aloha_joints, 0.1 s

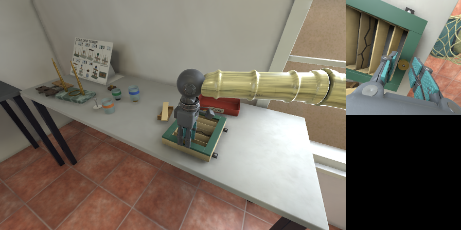R joints 107 27 86 117 105 86 -167, 574 53 67, 0 1 -100, -97 23 0, 40. Torso joints 454. Base. Camera 136 17 498, 79 16 -59, 20 -98 0
[1.871, 0.475, 1.494, 2.047, 1.833, 1.497, -2.923, 0.35, 0.454, 0.000, 0.000, 0.000]

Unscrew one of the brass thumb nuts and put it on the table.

[1.871, 0.475, 1.493, 2.047, 1.833, 1.496, -2.919, 0.36, 0.454, 0.000, 0.000, 0.000]
